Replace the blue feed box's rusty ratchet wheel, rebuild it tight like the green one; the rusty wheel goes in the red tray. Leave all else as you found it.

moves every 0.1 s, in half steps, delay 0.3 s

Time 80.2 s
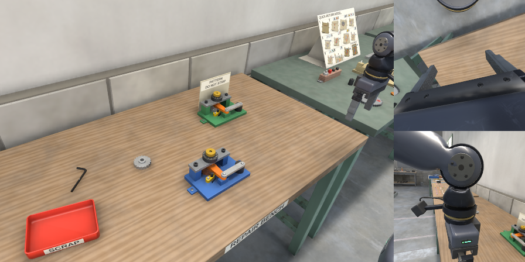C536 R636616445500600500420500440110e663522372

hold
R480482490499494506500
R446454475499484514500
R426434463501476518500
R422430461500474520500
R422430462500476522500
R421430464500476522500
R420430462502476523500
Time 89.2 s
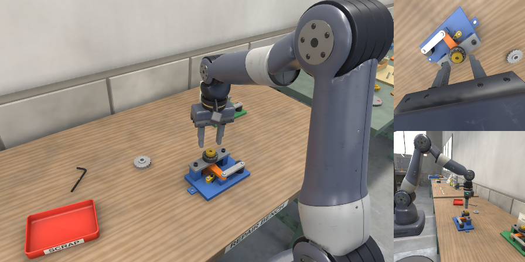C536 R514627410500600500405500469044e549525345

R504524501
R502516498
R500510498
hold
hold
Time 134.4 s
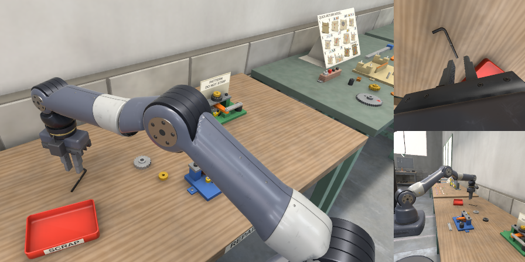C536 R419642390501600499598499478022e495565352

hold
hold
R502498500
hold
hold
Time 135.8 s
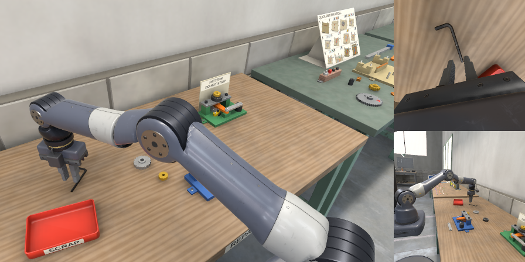C536 R417651390500600500599500484022e491573353

R502506500
R502502500
R502502500500500500478
hold
hold
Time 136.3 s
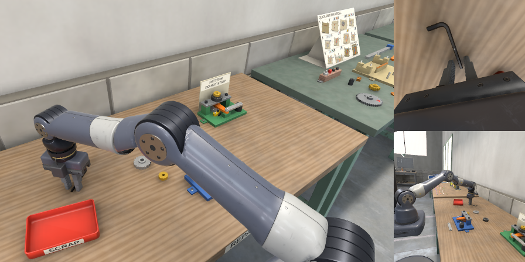C536 R417658389500600500599500484022e490575353

hold
hold
hold
R504478499
R510456500500498498500
R539454499505494487500
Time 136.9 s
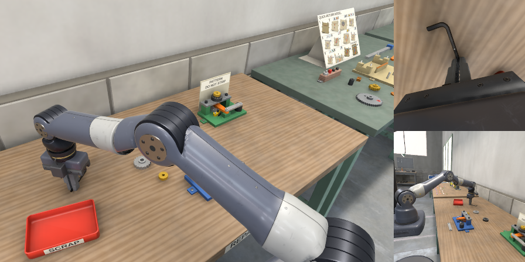C536 R417658390500600500599500484005e490575353

R572472498509490475500
R584478496512486470500
R586478496512486468500
R586478498513486466500
R586478498511486465500
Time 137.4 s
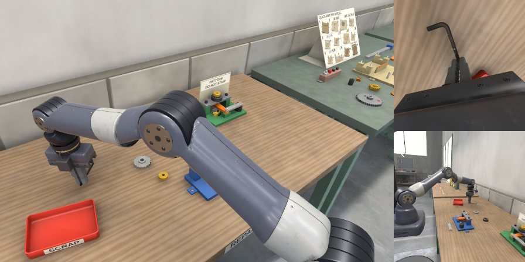C536 R427650390512599505599489489005e493568351

R584480498510486467500
R584478498510486467500
R580476497510486467500
R578478497508486467500
R578478497508486467500
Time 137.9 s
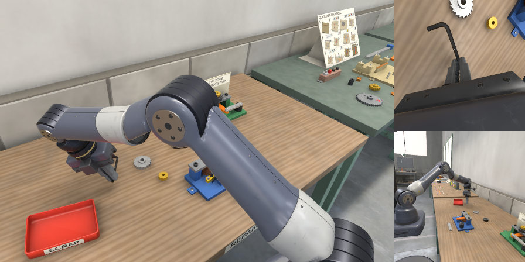C536 R449645390539590519592460499005e497558347

R576478498508486467500
R576478498506486467500
R574478498506486467500
R572476498506488467500
R570476497506488467500
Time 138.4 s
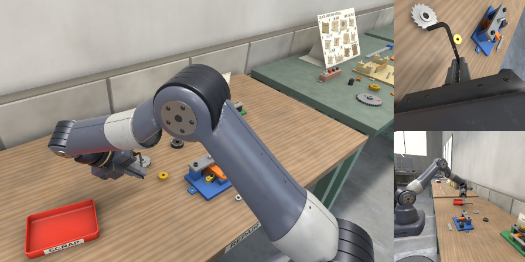C536 R470639389561572533575434506005e501551343

R570478497505488464500
R565478498503488466500
R564478498503488466500
R564478498503488466500
R562480498503488466500
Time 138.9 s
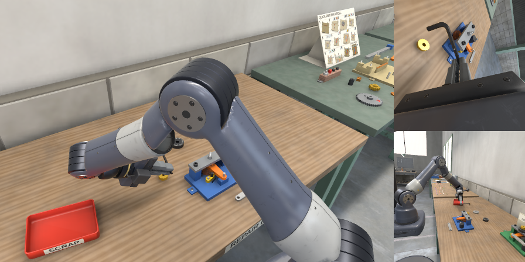C536 R489633389575548545549413510005e503548340

R559480499503488466500
R560478497501488465500
R558478497501488465500
R555480498501488465500
R549484499500490469500
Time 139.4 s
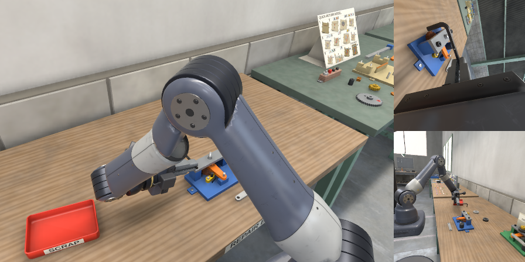C536 R505628389581521555517402511005e504546339

R533500498500496480500
R513516498
R502516500
hold
hold
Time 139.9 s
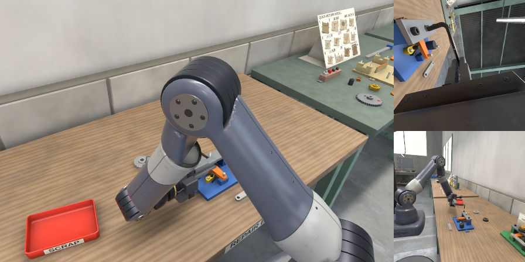C536 R516625389579500562491401511005e504547340

hold
R502506498
R503514496500498500500
R503512496
R502508498502500502500
R502508500507500505500
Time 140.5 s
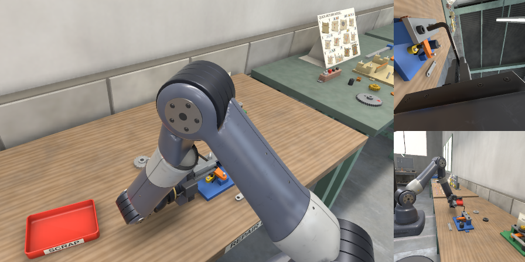C536 R516627389579500562491401511005e502549341

R504512501510500510500
R505514497512500511500
R505512495512500511500
R505508497509500506500
R502502498504500503500
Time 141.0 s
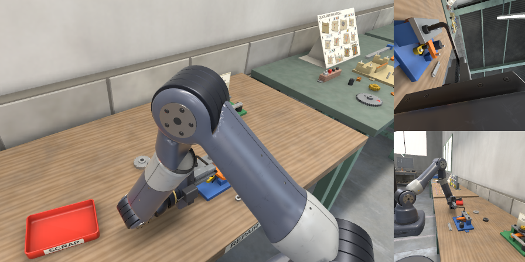C536 R516631389578500562495400506005e500551341

hold
hold
R502500500
R504502501500498500500
R509502506500488500500
R516500513500476500500
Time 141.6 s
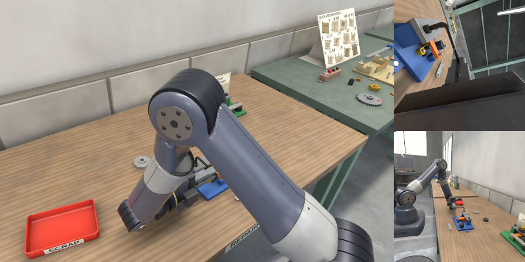C536 R517633388578500562500400500005e499553341

R519500518500468500500
R519500520500466500500
R520500524500464500500
R521500527500462500500
R517500528500464500500
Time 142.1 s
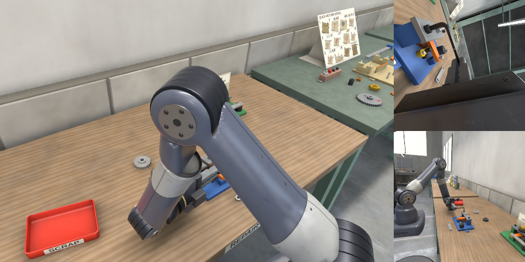C536 R519633390570500571500400500005e500551340

R514500523498470500500
R508500514498482500500
hold
R504500501500500500500
hold
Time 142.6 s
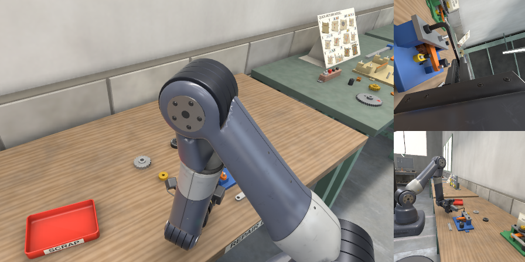C536 R522633396539500592500400500005e503548341

hold
R501500494502506500500
R498500489504512501500
R500496490504510503500
R503488494503502505500
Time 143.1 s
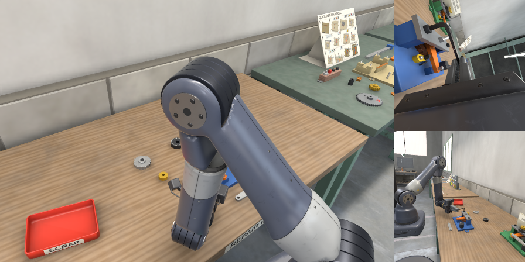C536 R523633397536500593500400500005e503548342

R502472498500498500500
R504458501497502493500
R518462512495512493500
R532474523497524493500
R539482528497530493500
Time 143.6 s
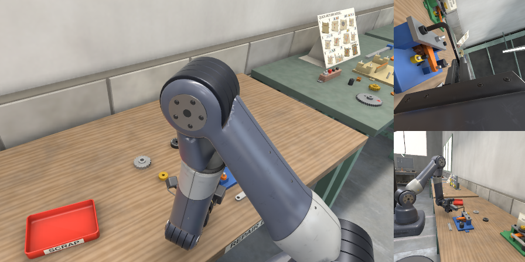C536 R522630395541498591501400497005e504546340

R540488526497530493500
R540494524495528493500
R538498524493528493500
R538502524491530492500
R535506521491526494500
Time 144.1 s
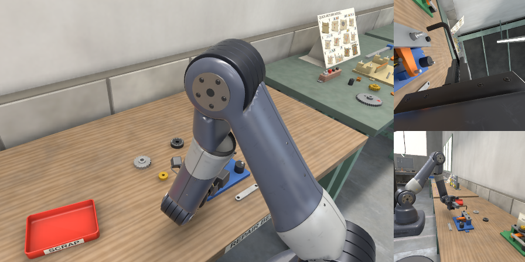C536 R530623401559498581495400502005e512542345

R522516512494516497500
R509522504
R502514500
hold
hold
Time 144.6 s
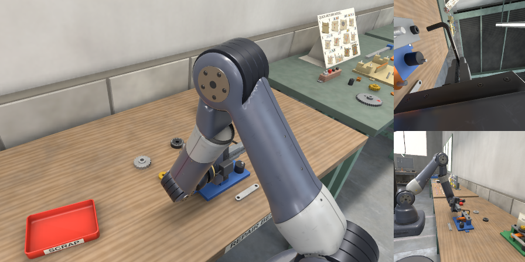C536 R538625407576499565490401510005e514544354

R502506500502498498500
R502512500505498495500
R502510500
R502506500502500500500
R502508498507500505500
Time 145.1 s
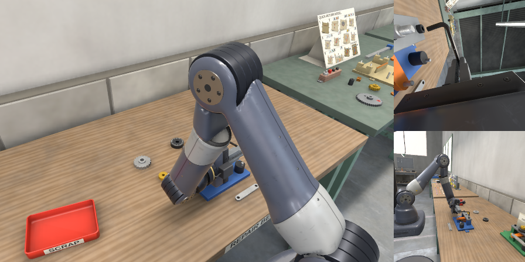C536 R538628407576498565489401509005e513547355

R502512498513500509500
R503514496514500511500
R505512495512500511500
R505508497507498507500
hold
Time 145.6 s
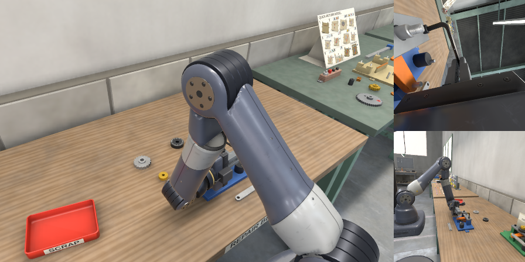C536 R539630407576495565491400503005e510551357

hold
hold
R502502500
R502504500500498500500
R509502506500488500500
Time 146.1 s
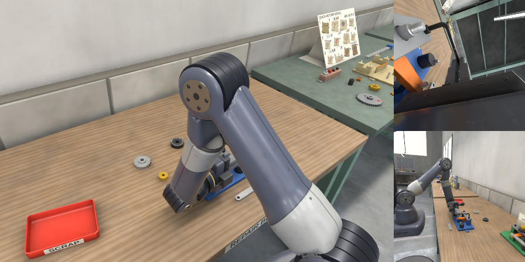C536 R539632406576495565496400497005e509552358

R516500513500476500500
R519500518500468500500
R522500523500464502500
R521500527500464502500
R519500526500464500500
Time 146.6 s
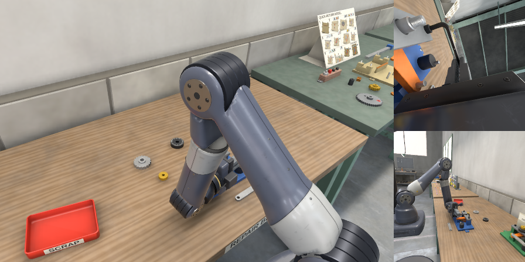C536 R540633408567495574496400496005e510552358

R515500525500466500500
R512500521500468500500
R508500512500480500500
hold
hold
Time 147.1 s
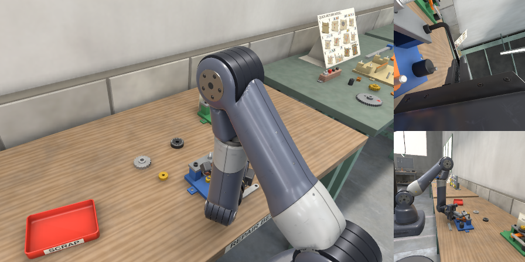C536 R544633414537495593498400495005e516551365

R501500494498508502500
R500500490497512506500
R502496490498508508500
R503490494
R503470496500500500500
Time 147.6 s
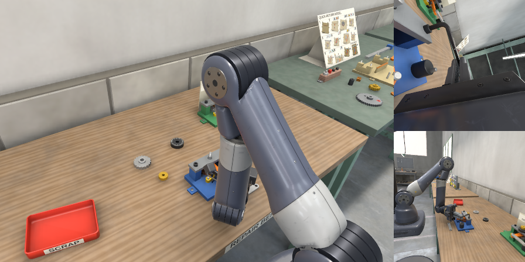C536 R544633415535496593499400496005e519551367

R502460498497502495500
R510476500494514501500
R518500499494528509500
R521514498493532513500
R521516496493532517500
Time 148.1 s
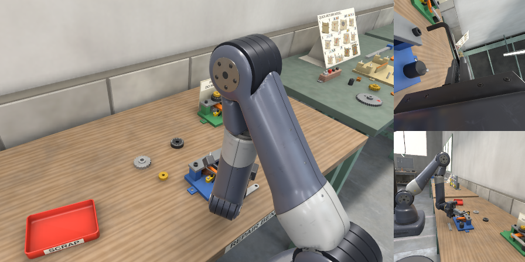C536 R545628414538498592500400498005e522544361

R521514496494532521500
R521514496494532521500
R519514496494530521500
R517514495495528524500
R517514495495528526500
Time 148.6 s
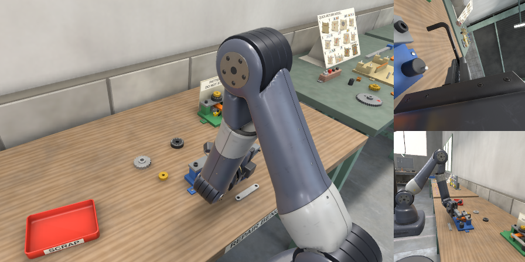C536 R550631413564512576516401503005e524540358

R515512497495528526500
R513512496495528526500
R513514494495528526500
R513514494497526526500
R513514496497526528500
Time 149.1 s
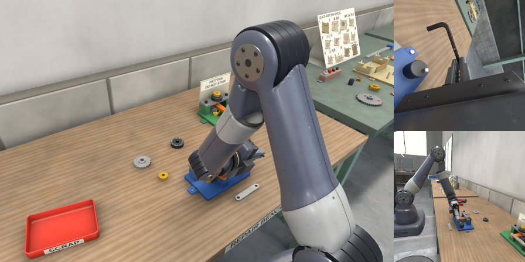C536 R554635412577532555538407501005e529537357

R511514496497526528500
R509512496497524528500
R509512494497524528500
R509514494499526528500
R509514496499526528500
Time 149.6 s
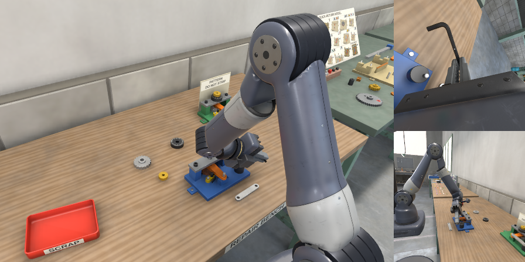C536 R557639411577554534559420492005e536534356

R509512498499524528500
R507512497501524529500
R507512497501526529500
R507512497501526529500
R507512497501524529500
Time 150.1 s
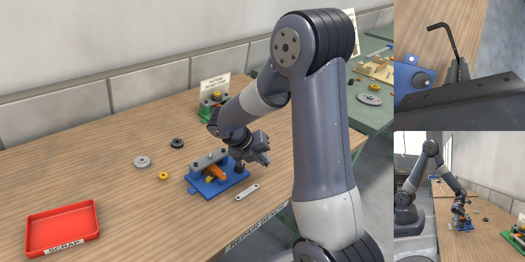C536 R560643410566574516575438478005e544531356

R505510497503524527500
R504510499503526527500
R504512499503526527500
R506512499503526527500
R506510499505526527500
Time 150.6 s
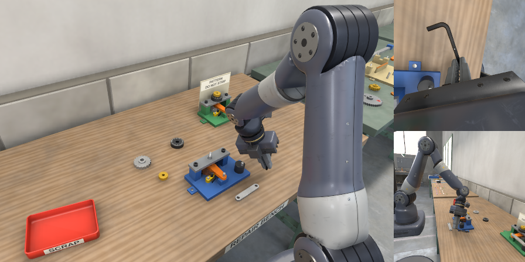C536 R561646410546589503581459459005e551529356

R506510499505526527500
R506510499505526525500
R506510501507528526500
R504508503507528526500
R506510503506526522500
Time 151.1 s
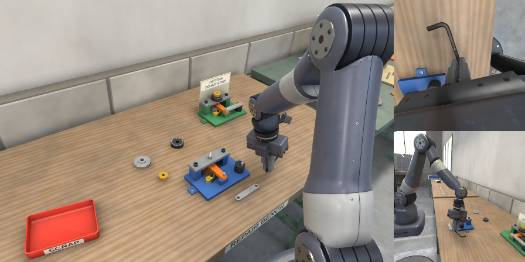C536 R562649410522598497576481438005e558529356

R504524501504516513500
R502536498
R500532498
R500518500
R500506500
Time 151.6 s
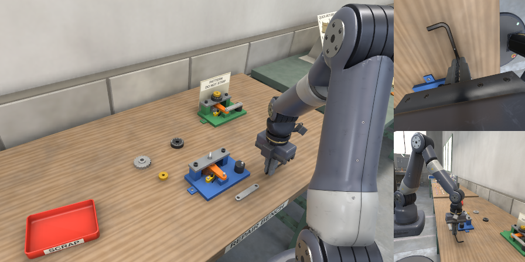C536 R564654411503600499564497423005e564529357

hold
hold
R500502498500500500517
hold
hold
hold
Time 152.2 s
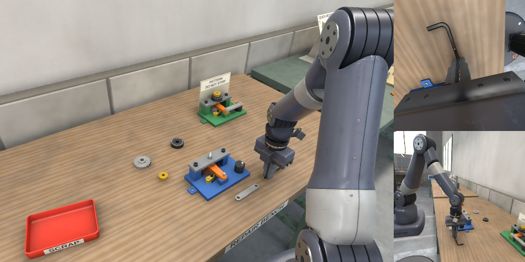C536 R563657411503600499564497423005e564531360

R498480502500508500500
R498440502502522500500
R496408499502532500500
R492400498502536500500
R472416497500536500497
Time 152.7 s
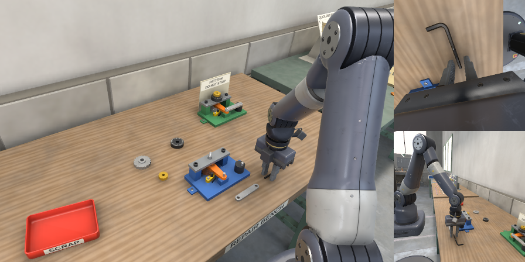C536 R564656411503600499562497422022e564530359

R442438493500534502500
R418464490500534502500
R406484490500536500500
R402498489500536500500
R402502489502536502500
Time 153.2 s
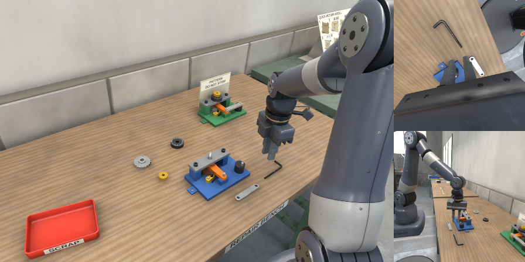C536 R557633410502600500534499406019e562523343

R404500490502534502500
R400500489500536502500
R400502489500536502500
R402504489502536502500
R416510490502536502500
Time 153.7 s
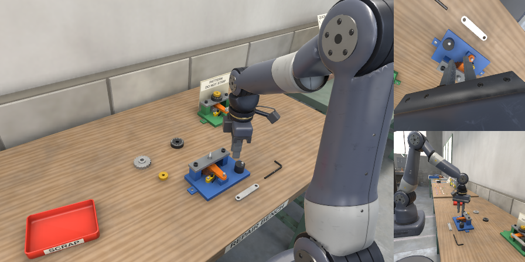C536 R530631406502600500501500400019e555523342

R438524492500536502500
R464532497500526502500
R486532499500512502500
R500524500
R504520499
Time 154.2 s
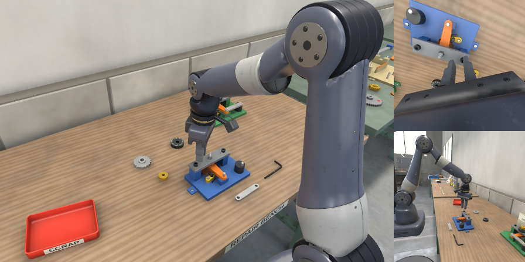C536 R507634403501600500468500405019e545526345

R502512498
hold
hold
R502500500
hold
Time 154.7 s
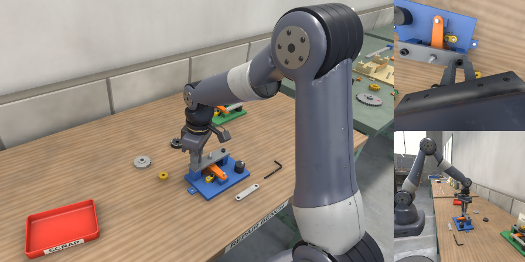C536 R505641403500600500463500407019e542528349

hold
R502498498500458500481
R500498498500414500500
R500498500500398502500
R500500500500398502500
R500500500500398500500
R500500500500394500500
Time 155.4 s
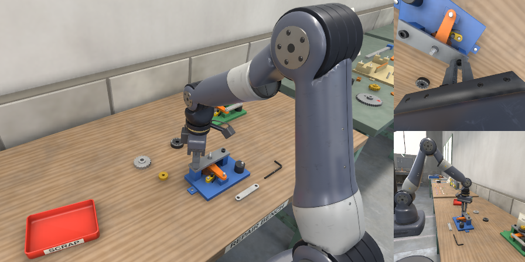C536 R505641403500600500503500400012e542528349

R500500498500396500500
R500500498500396500500
R502500498500398500500
R502500498500396502500
R502500498500398502500
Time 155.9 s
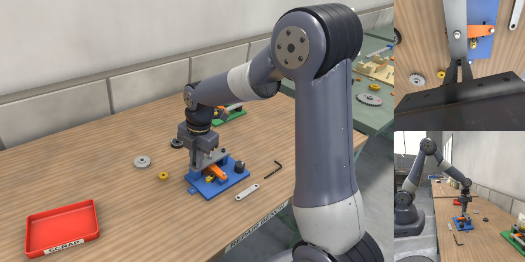C536 R505641403500600500584500446012e542528349

R502500498500404500500
R502500498500440500500
R502500498500478500500
hold
hold
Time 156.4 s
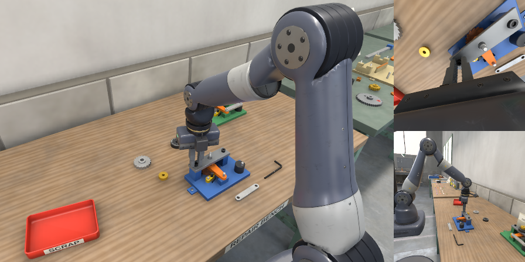C536 R504641403500600500596500528012e542528349

R502500498500546500510
R502500498500592500507
R502498500500612500500
R502498500500612500500
R500498500500610500500
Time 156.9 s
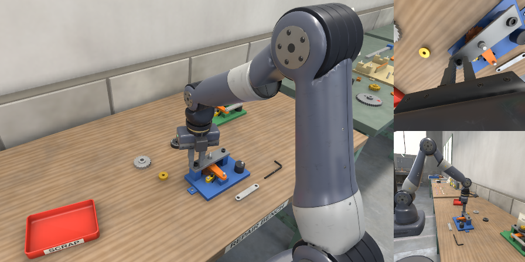C536 R505641403500600500599500515022e542528349

R500498498500610500500
R502500498500610500500
R502500500500612500500
R502498500500612500500
R500498500500612500500
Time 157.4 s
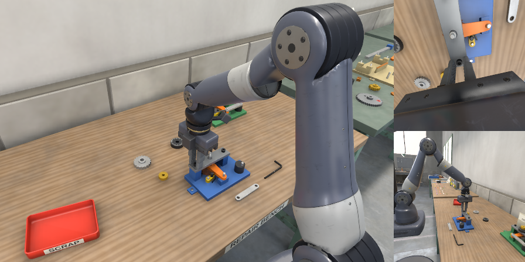C536 R505641403500600500571500429019e542528349

R500500498500612500500
R502500498500610500500
R502498500500610500500
R502498500500612500500
R500500500500610500500
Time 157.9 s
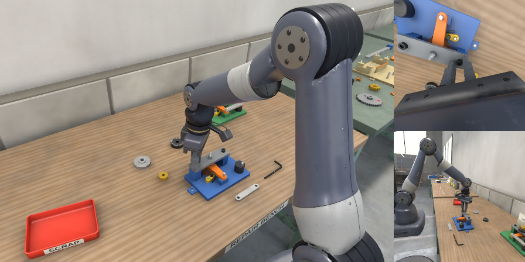C536 R505641403500600500464500407019e542528349

R500500498500610500500
R502500498500612500500
R502498498500612500500
R502498500500612500500
R500498500502612500500
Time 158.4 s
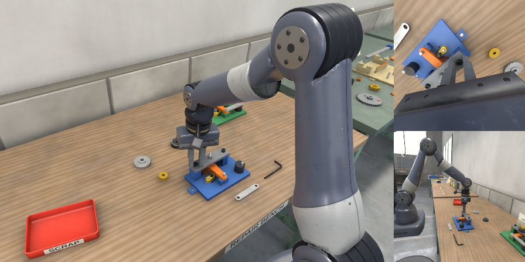C536 R504641403500600500403500474019e542528349

R500500500502612500500
R500500498500610500500
R502500500500610500500
R502498500500612500500
R502498500500612500500
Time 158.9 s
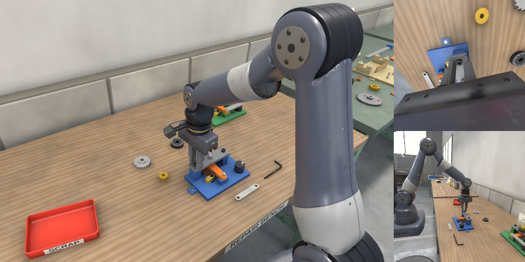C536 R504641403500600500437500578019e542528349

R502500498500612500500
R500500498500610500500
R500498498502596500481
R502498500502518500500
R502498500500434500500
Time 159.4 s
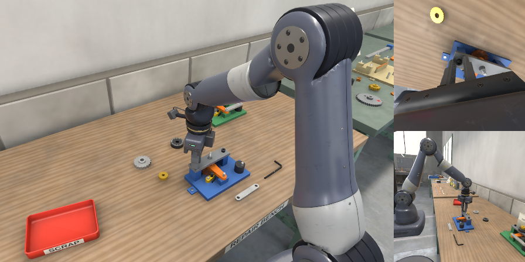C536 R505641403500600499536501593019e542528349

R502498500500394500500
R502498500500390500500
R502498500500390500500
R502500500500390500500
R502500500500388500500
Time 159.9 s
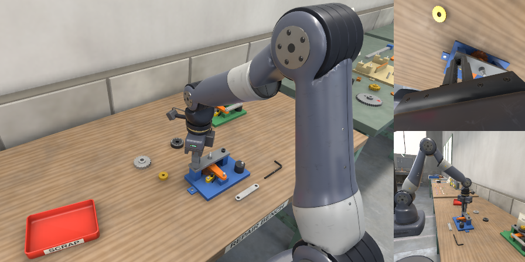C536 R505641403500600500510500599012e542528349

R502498500500390500500
R502498498500390500500
R502498498500390500500
R502498498500390500500
R502498498500388500500
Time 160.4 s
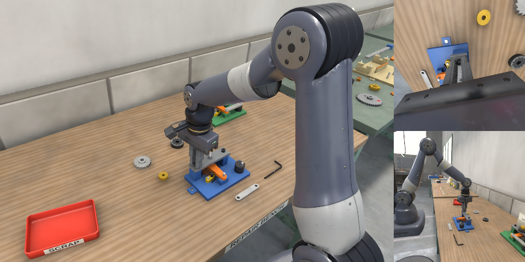C536 R504641403500600500419500559012e542528349

R502498498500388500500
R502498498500388500500
R502498498500390500500
R502500498500388500500
R502500498500390500500
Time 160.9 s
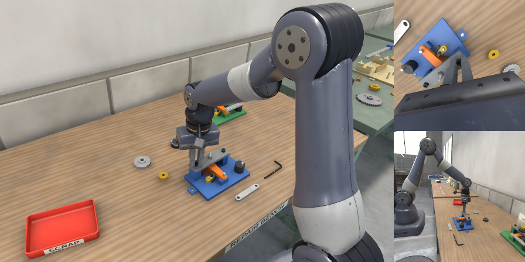C536 R504641403500600500408500460012e542528349

R502500498500388500500
R502498498500390500500
R502498500500388500500
R502498500500388500500
R502498500500388500500
